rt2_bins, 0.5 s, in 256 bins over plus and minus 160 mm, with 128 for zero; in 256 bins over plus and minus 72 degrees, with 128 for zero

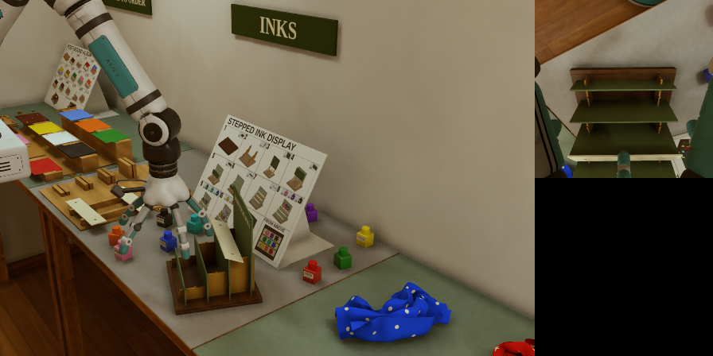R 375 -344 997, 1 0 -100, 97 26 1, 158, tips 0 -119 127, 111 -36 130, 53 73 146, -52 72 146, -85 -28 146. Base. Camera -112 -1412 1617, 53 75 -38, 82 -57 0

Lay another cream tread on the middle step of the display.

0 142 122 121 128 128 128 0 128 128 128 128 128 128 128 128 128 128 128 128 128 128 128 128 128 128
